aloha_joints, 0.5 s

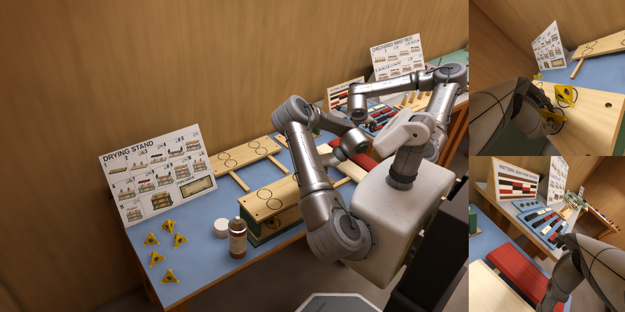R joints 110 101 -123 118 -111 89 -53, 422 -536 152, 0 0 -100, -3 -100 0, 104, tips 6 -34 118, 25 136 118, 6 136 119, -11 137 114. L joints 121 -2 -96 89 -80 104 -26, 384 -128 155, 4 20 -98, -65 -74 -17, 23, tips 15 -30 134, 26 -69 136, 6 -70 135, -10 -44 65. Torso joints 593. Base. Camera -141 785 1085, 57 -54 -62, -69 -72 -1
[2.105, -0.036, -1.679, 1.552, -1.396, 1.808, -0.455, 0.22, 0.015, -0.030, 0.134, 0.026, -0.069, 0.136, 0.006, -0.070, 0.135, -0.010, -0.044, 0.065, 1.919, 1.768, -2.148, 2.057, -1.929, 1.562, -0.925, 1.00, 0.006, -0.034, 0.118, 0.025, 0.136, 0.118, 0.006, 0.136, 0.119, -0.011, 0.137, 0.114, 0.593, 0.000, 0.000, 0.000]

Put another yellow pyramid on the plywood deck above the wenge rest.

[2.105, -0.036, -1.679, 1.551, -1.396, 1.808, -0.455, 0.39, 0.014, -0.023, 0.134, 0.025, -0.079, 0.136, 0.007, -0.079, 0.135, -0.010, -0.043, 0.070, 1.919, 1.768, -2.148, 2.057, -1.929, 1.562, -0.925, 1.00, 0.006, -0.034, 0.119, 0.025, 0.136, 0.118, 0.007, 0.137, 0.118, -0.011, 0.137, 0.115, 0.593, 0.000, 0.000, 0.000]
